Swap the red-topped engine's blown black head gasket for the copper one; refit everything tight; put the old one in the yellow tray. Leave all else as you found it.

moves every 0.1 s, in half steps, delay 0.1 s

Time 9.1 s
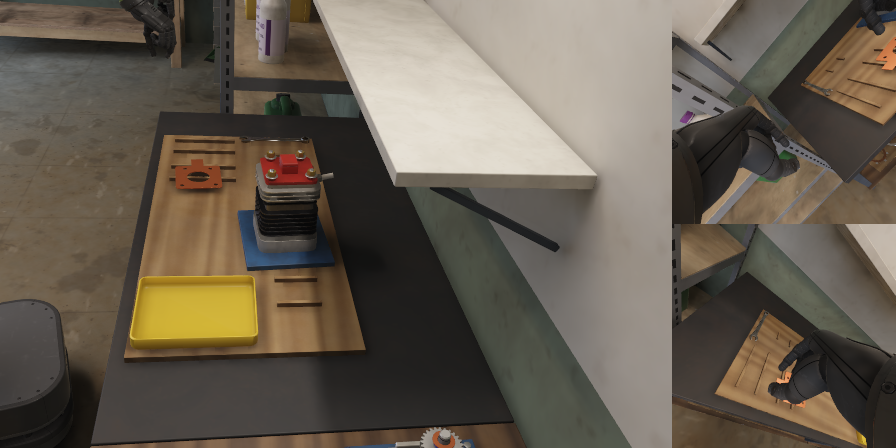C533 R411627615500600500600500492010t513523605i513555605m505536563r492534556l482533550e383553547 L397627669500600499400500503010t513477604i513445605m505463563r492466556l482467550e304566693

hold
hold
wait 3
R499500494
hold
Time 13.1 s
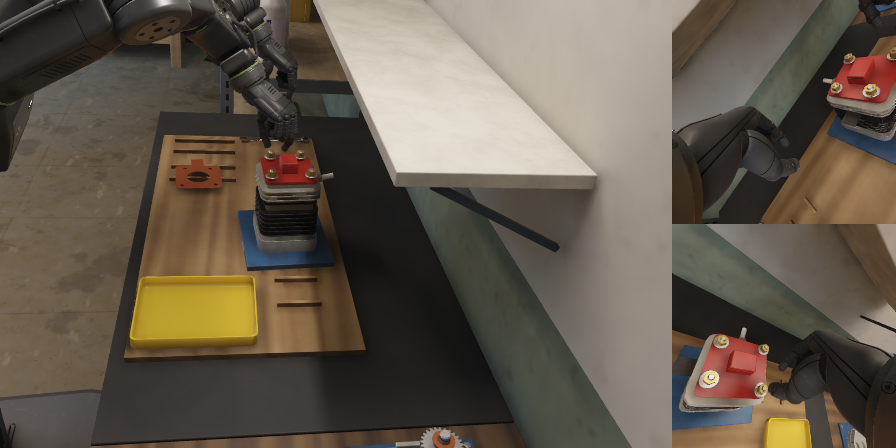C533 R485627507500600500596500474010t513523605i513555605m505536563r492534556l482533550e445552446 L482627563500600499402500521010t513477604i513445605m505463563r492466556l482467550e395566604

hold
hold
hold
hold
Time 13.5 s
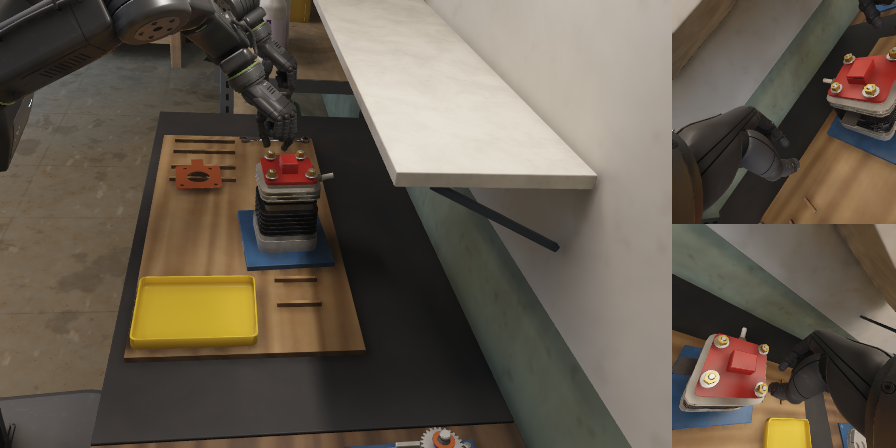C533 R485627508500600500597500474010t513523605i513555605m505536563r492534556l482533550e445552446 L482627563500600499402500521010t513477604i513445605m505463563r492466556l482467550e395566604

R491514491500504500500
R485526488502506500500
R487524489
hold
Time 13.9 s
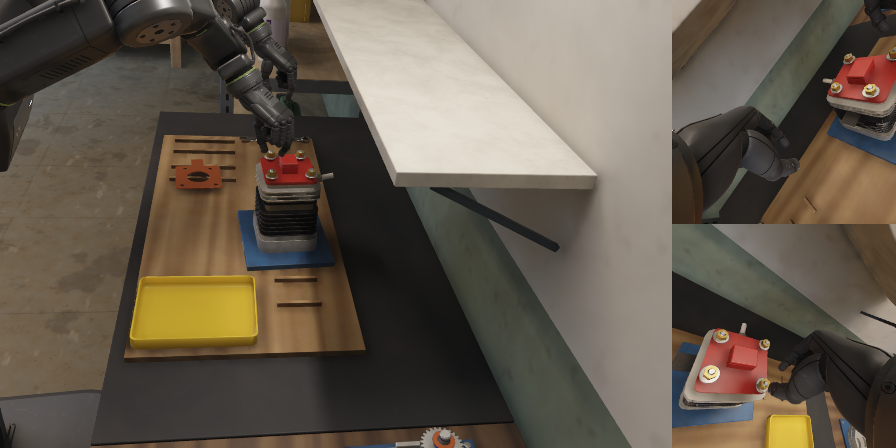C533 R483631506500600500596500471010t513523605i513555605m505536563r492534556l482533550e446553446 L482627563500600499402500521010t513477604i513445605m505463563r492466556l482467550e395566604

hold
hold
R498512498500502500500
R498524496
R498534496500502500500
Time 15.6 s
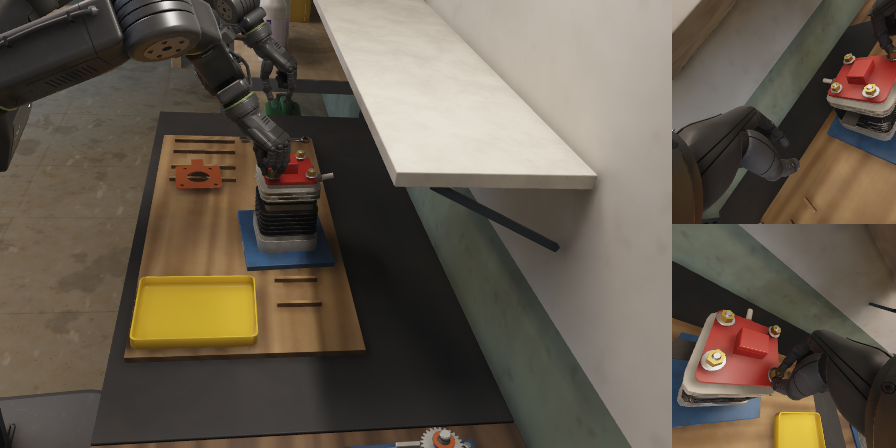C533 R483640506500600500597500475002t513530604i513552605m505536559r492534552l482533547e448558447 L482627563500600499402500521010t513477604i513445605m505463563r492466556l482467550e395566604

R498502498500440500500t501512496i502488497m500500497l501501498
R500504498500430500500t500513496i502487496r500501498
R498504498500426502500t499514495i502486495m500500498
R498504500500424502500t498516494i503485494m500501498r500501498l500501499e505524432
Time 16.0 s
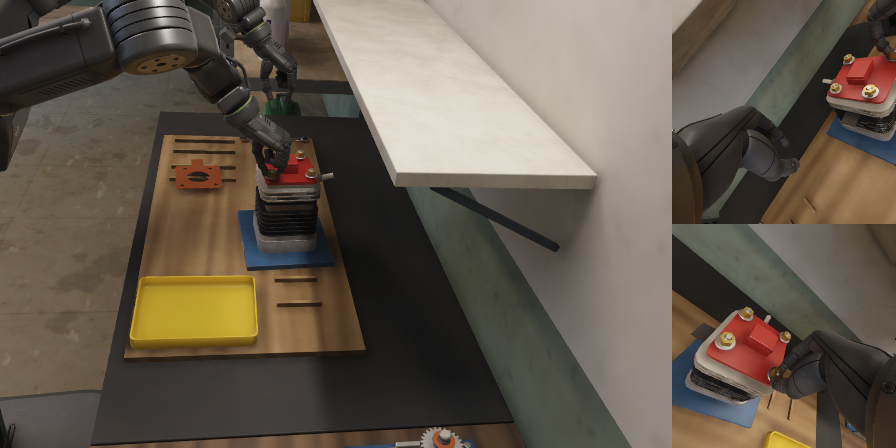C533 R484640505500600500599500515001t515530604i513551605m505537556r492535550l482534546e450560436 L482627563500600499402500521010t513477604i513445605m505463563r492466556l482467550e395566604

R498504500500424500500e505532432
R498504500502428500500t498517493i503482493m500501498r500501498l500500498
R496504500502434500500
R496504502500448500500
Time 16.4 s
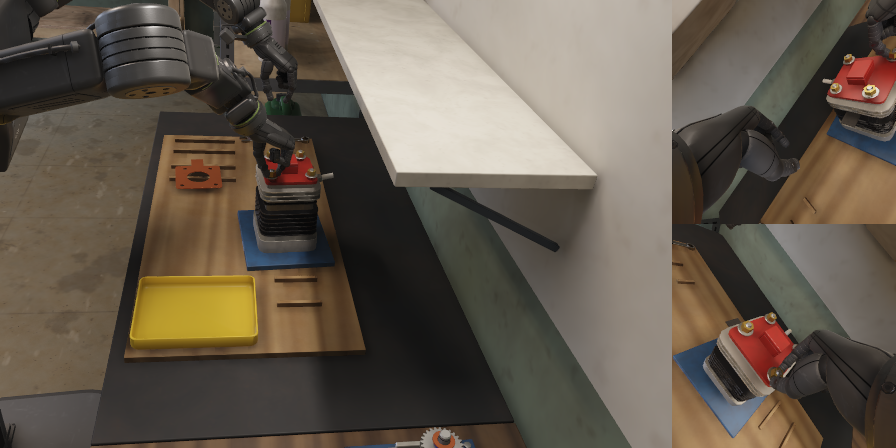C533 R484640505500600500580500559001t514531604i513552605m505538554r492536548l482534544e450564425 L482627563500600499402500521010t513477604i513445605m505463563r492466556l482467550e395566604

R496504502500464500500t499518493i504481493m500500499r499501499l500501499e502516482
R494504499500480502500
Rt500514495i502486495r500500499
Rt502504499i496494498r501500500l500499500
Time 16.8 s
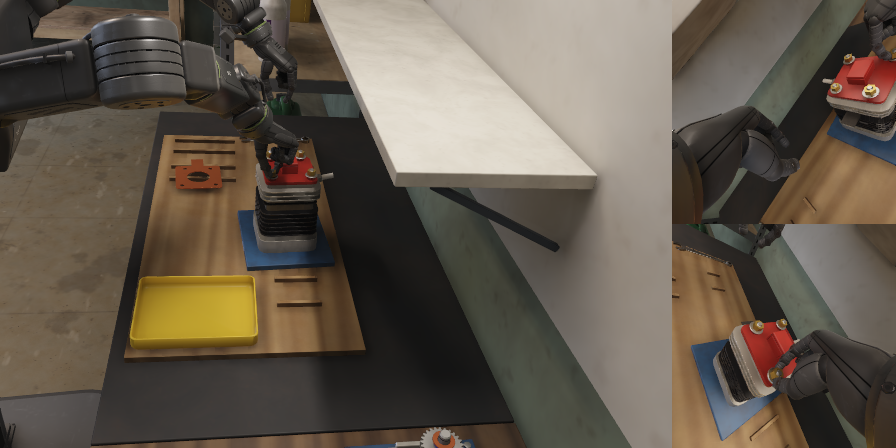C533 R484640505500600500573500569000t509532604i518551605m505538553r491536547l482535543e450565422 L482627563500600499402500521010t513477604i513445605m505463563r492466556l482467550e395566604

R494506499t504498501i495501500m500500501
Rt505498500i498502500r500500501
Rt504498500i499502500
Rt503498500i500503500
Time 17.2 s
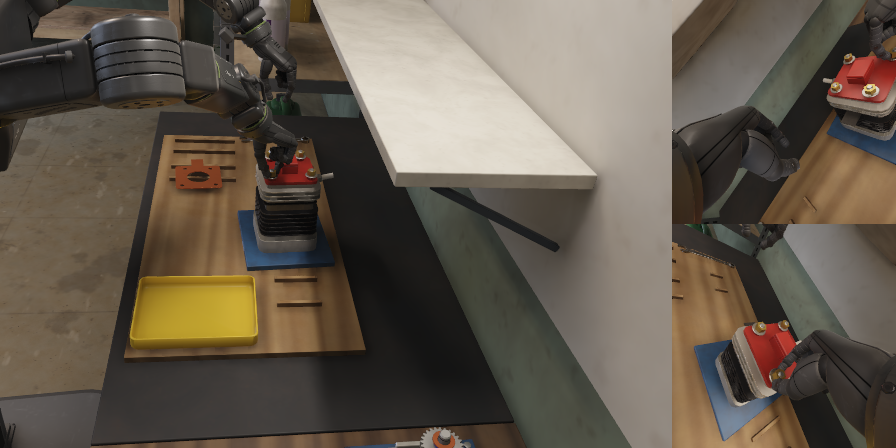C533 R483640506500600500572500569004t512529604i513554605m505538554r492536548l482534543e450565422 L482627563500600499402500521010t513477604i513445605m505463563r492466556l482467550e395566604

Rt502497500
Ri499502500
Ri499502500
hold
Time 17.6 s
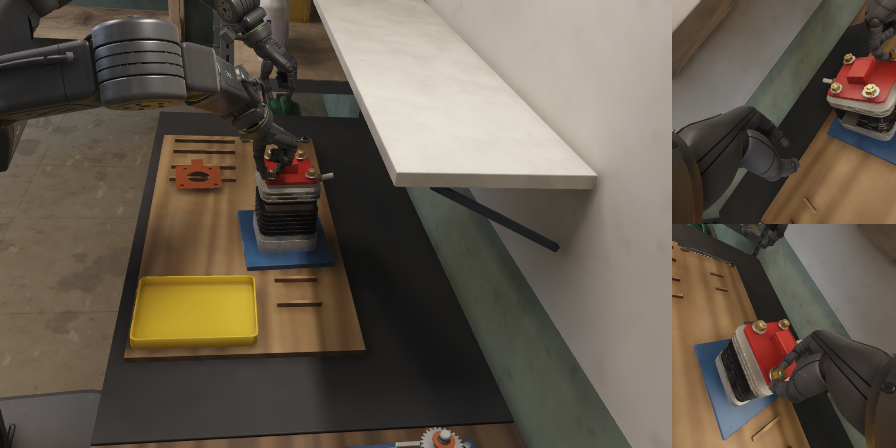C533 R484641505500600500573500569009t514526604i513557605m505538554r492536548l482534543e450566422 L482627563500600499402500521010t513477604i513445605m505463563r492466556l482467550e395566604

hold
Rt500501500
hold
Ri500499500
R498498500500502500500
R498498500500512500500
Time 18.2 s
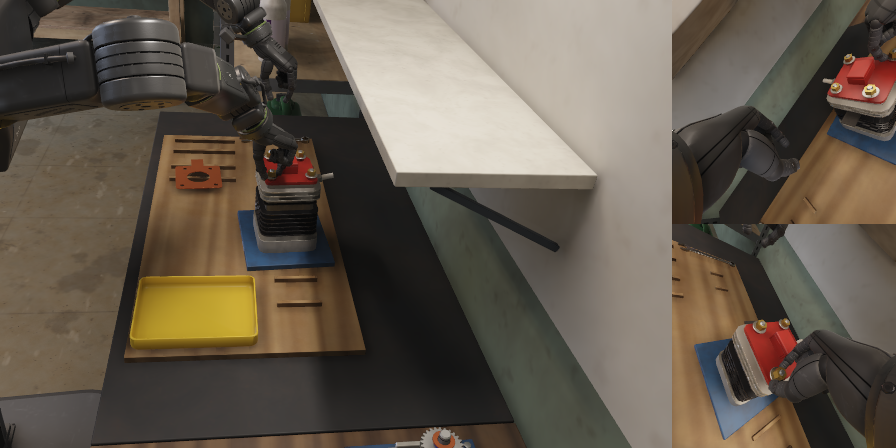C533 R484641505500600500573500569009t514526604i512557605m505538554r492536548l482534543e450566422 L482627563500600499402500521010t513477604i513445605m505463563r492466556l482467550e395566604

R498498500500528500500t499500500i500498500
R498498500500550500500
R498496500500568498500i501498500
R500496500500584498500t500501500e508494559
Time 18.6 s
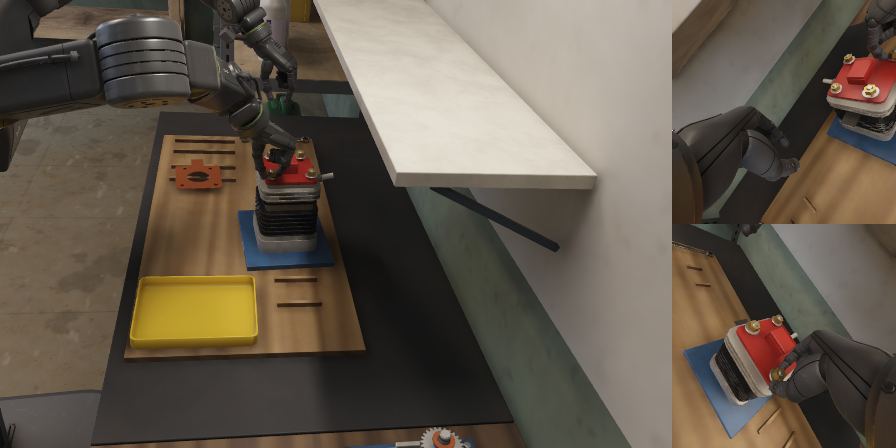C533 R484641506499600500591501541008t513526604i513556605m505538554r492536548l482534543e451565426 L482627563500600499402500521010t513477604i513445605m505463563r492466556l482467550e395566604

R500494502500592498500
R502494502500588500500
R500496502500576500500e499488572
R500498500498554500500i499499500e492478563
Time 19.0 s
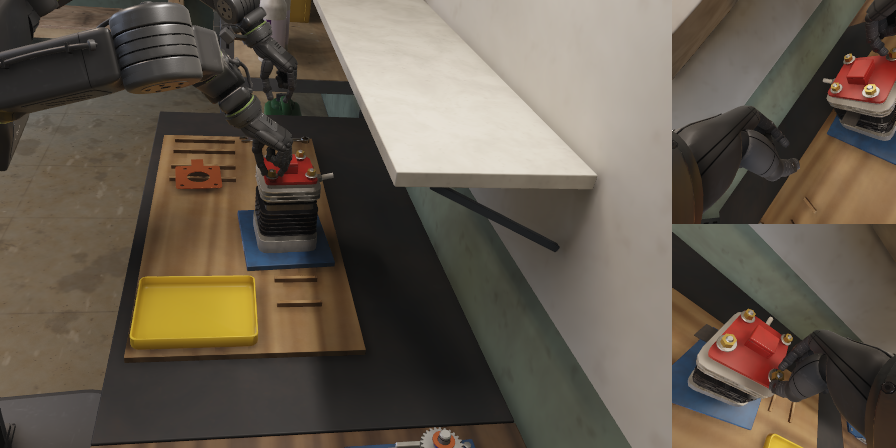C533 R484640506499600501599501490008t513526605i513555605m505538554r492536548l482534543e451564438 L482627563500600499402500521010t513477604i513445605m505463563r492466556l482467550e395566604

R498498496498536498500
R494498479
R490498465500508500500i500499500
R477498468t500500499l500500501e496490479
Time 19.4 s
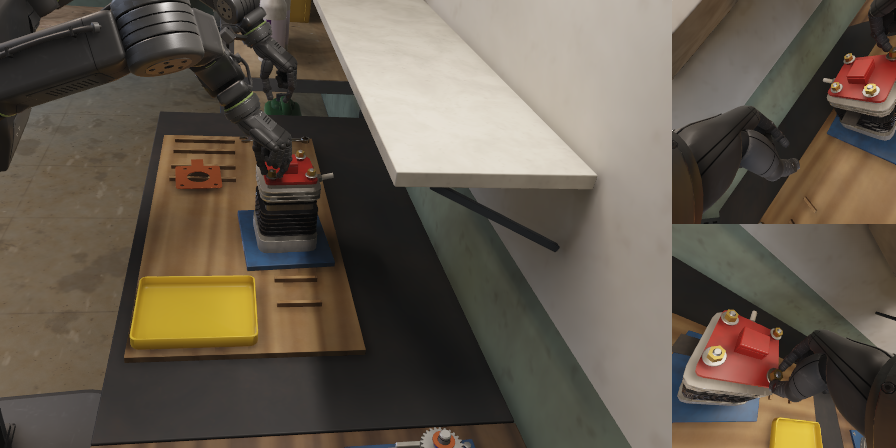C533 R483640504500600500598500478007t513526605i513555605m505538554r492536548l482534543e450561441 L482627563500600499402500521010t513477604i513445605m505463563r492466556l482467550e395566604

R469498487t500497500i501500500m500498503r500500501l501499503e492480503
R482498536i500501500m500499503r500498505e493490546
R506498575m500498504l501499505e499510574
R538500564t499499500m500500505r500500503e504522559
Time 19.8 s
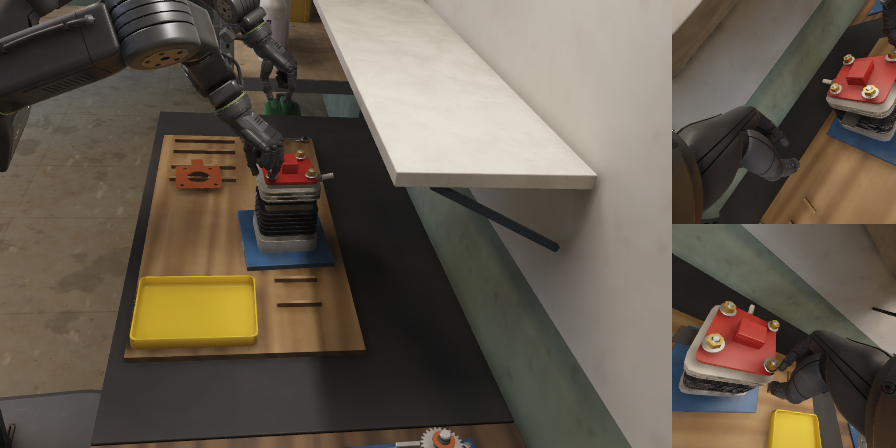C533 R481640507500600500597500477012t513524604i511562606m506536557r492534552l482533547e449559446 L482627562500600500402500521010t513477604i513445605m505463563r492466556l482467550e395566604

R554500526i501493499r500500502l500500502
R536500459m500501503r500500502l500500501
R501498416t500499500i500499500l500500501
R461496428
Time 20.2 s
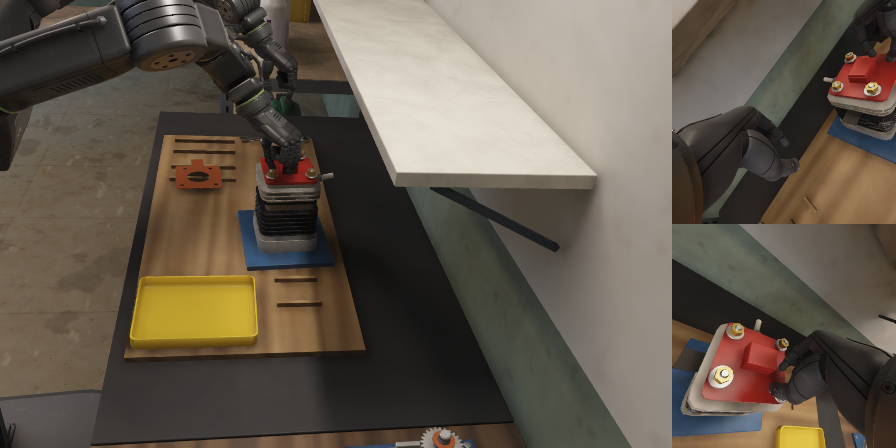C533 R487640506500600500598501478014t519520605i513556605m506536561r492534555l482533549e450561443 L482628564500600499402500521010t513477604i513445605m505463563r492466556l482467550e395566604

R443498470r500499501
R462498534t493505499e498498542
R496500580t498502500m500500501e500512578
R535500568t500501500
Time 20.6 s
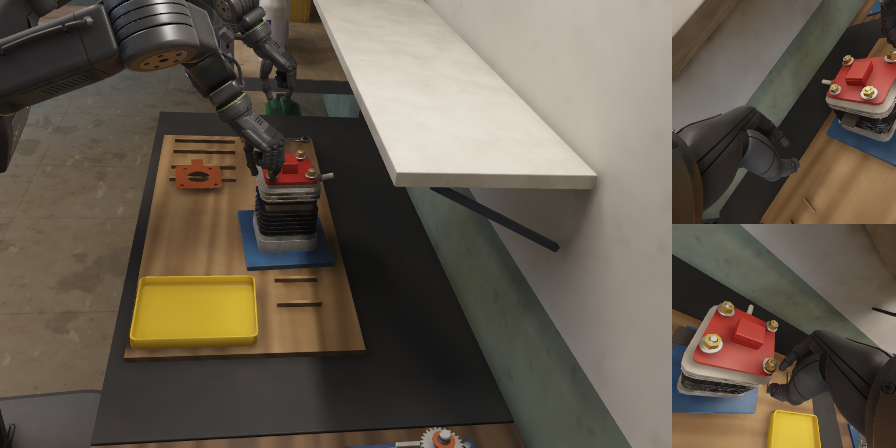C533 R481640507500600500597500478013t512523604i512561606m506536562r492533556l482533550e449560446 L482627562500600500402500521010t513477604i513445605m505463563r492466556l482467550e395566604

R552500525i501494499
R534498457e503500466
R501496416e494476437
R461496428e489470451
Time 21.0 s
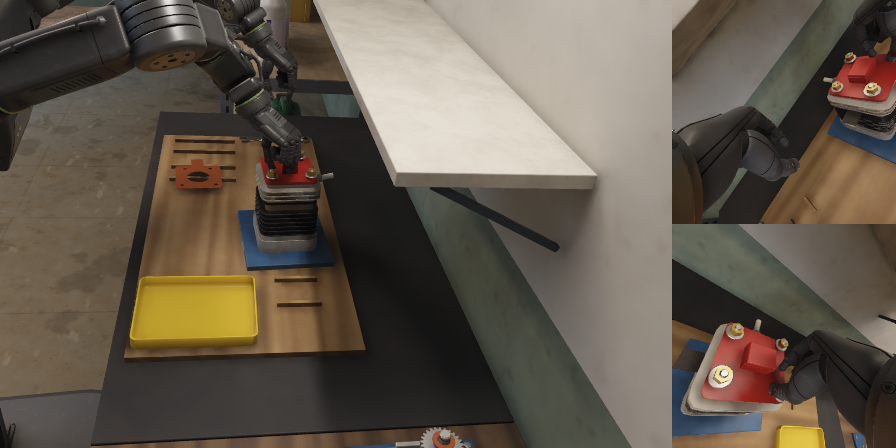C533 R487640504500600501598500478014t525519605i513555605m506536562r492533556l482533550e449560444 L482627563500600499402500521010t513477604i513445605m505463562r492466556l482467550e395566604

R441500470t493501500e491480487
R461500532t490505499e503508534
R496500578t497502500e509528567
R536500566t499501500e511532553
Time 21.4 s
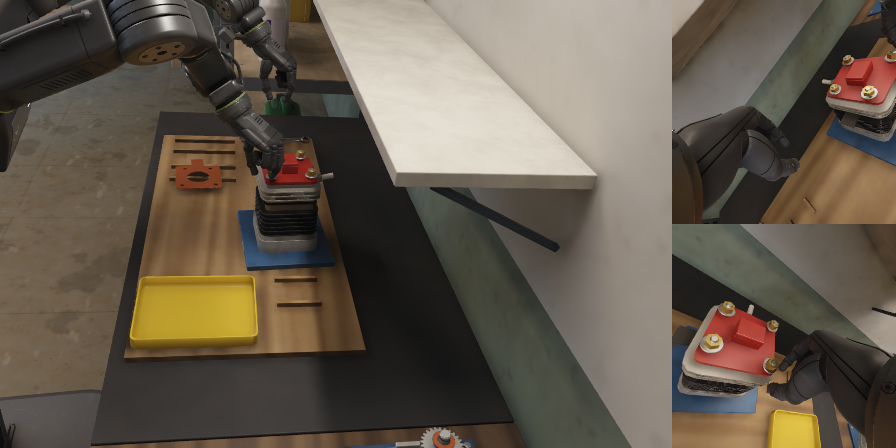C533 R482640509500600500598500478012t512523605i512560606m506536562r492533556l482533550e449559446 L482627562500600500402500521010t513477604i513445605m505463562r492466556l482467550e395566604

R552500525
R534498459
R501496416e495478435
R461496428e489472451
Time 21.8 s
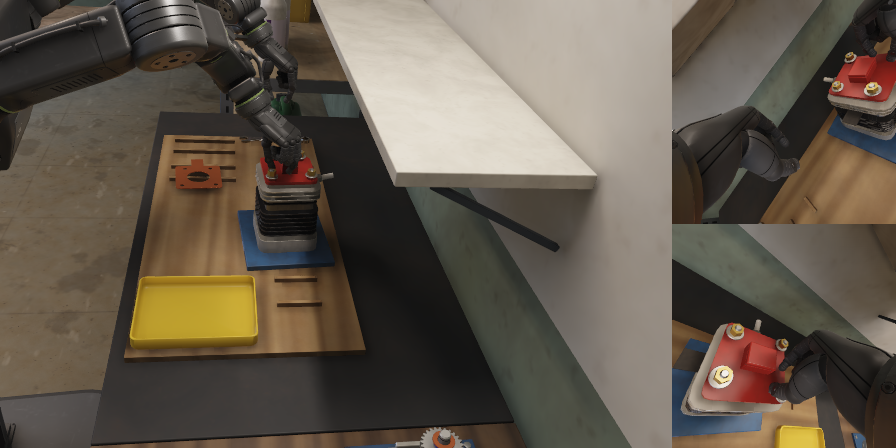C533 R486639504500600501598500478014t524519605i513555605m506536562r492533556l482533550e450560444 L482627564500600499402500521010t513477604i513445605m505463562r492466556l482467550e395566604

R441500470e489476491
R460500534t491505499e496498540
R498500578t498501499e502516575
R538500566
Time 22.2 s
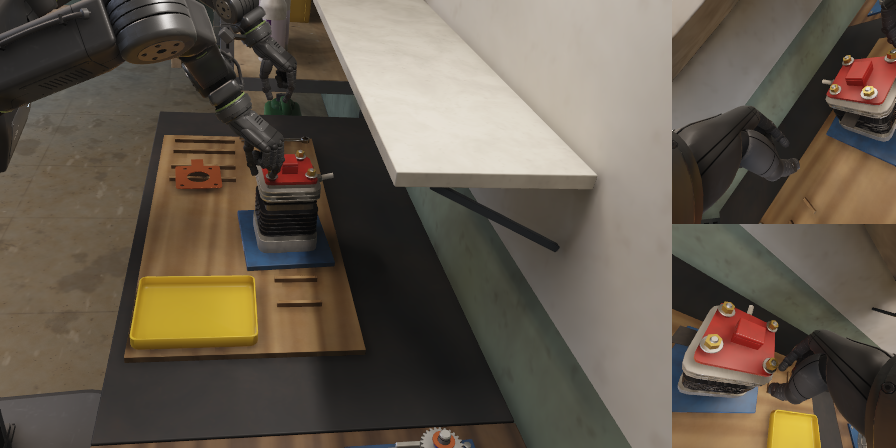C533 R481639506500600500597500478013t512523604i512561606m506536562r492533556l482533550e448558447 L482627562500600500402500521010t513477604i513445605m505463562r492466556l482467550e395566604

R552500525
R532498459
R499498415
R461496428e492478445
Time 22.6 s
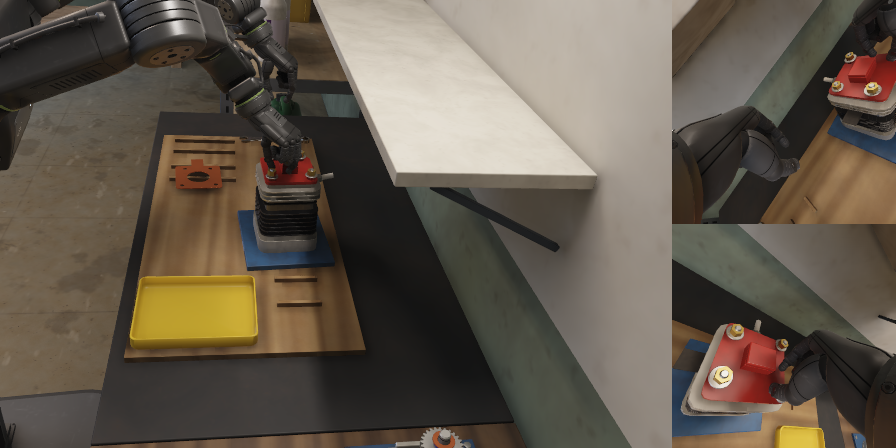C533 R487639506500600500598500478012t519521604i513555605m506536562r492533556l482533550e449559444 L482628564500600499402500521011t513477604i513444605m505463563r492466556l482467550e395566604

R443500470t493502500
R460500534
R496500580t499501500
R535500568
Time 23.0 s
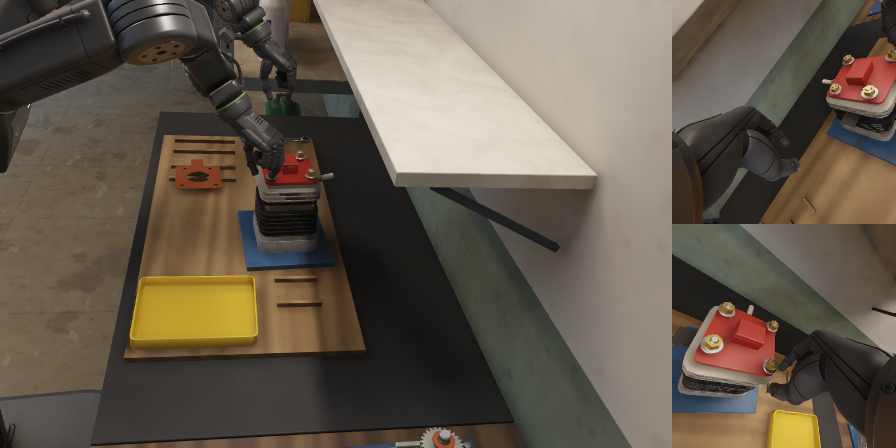C533 R481639506500600500597500478013t512523604i511562606m506536562r492533556l482533550e448558446 L482627562500600500402500521011t513477604i513444605m505463562r492466556l482467550e395566604

R552500527e508520521
R534498459e503498466
R500496418
R461498428
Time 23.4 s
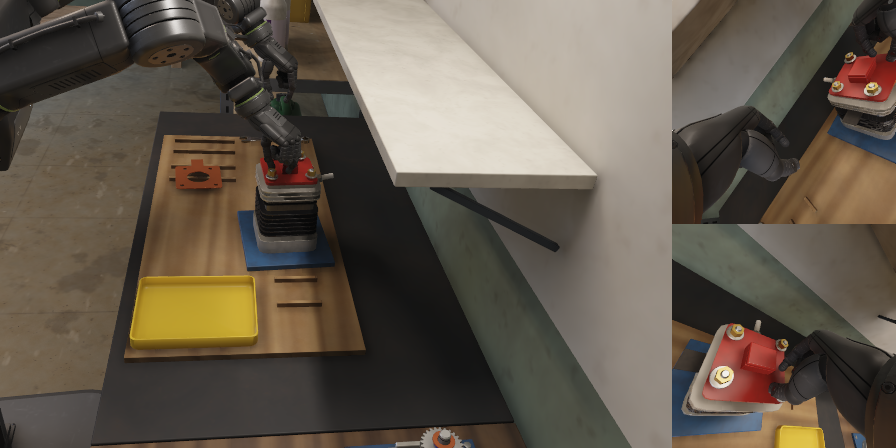C533 R487639506500600500598501478011t520522605i513555605m506536562r492533556l482533550e449559444 L482627563500600499402500521011t513477604i513444605m505463562r492466556l482467550e395566604

R441498464
R453498491t493504499
Rt498501500
R492500503
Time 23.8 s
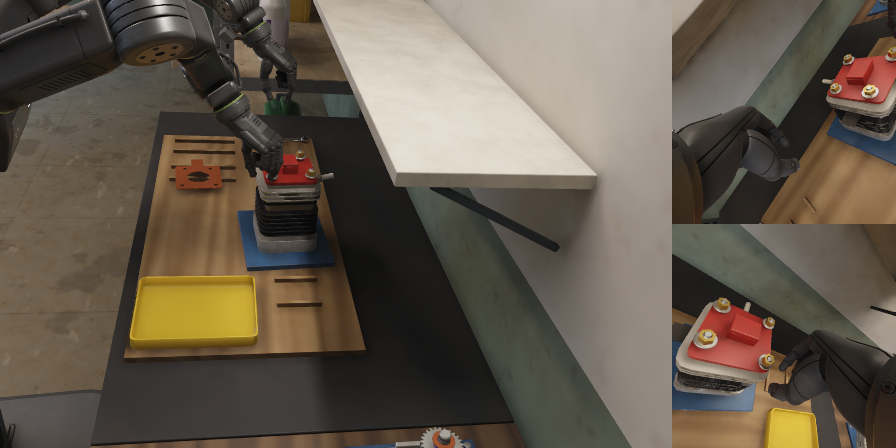C533 R479639501500600500598500478010t512523604i513555605m506536562r492533556l482533550e448557441 L482627563500600499402500521011t513477604i513444605m505463562r492466556l482467550e395566604

hold
hold
R508498539
R521498574e503518573
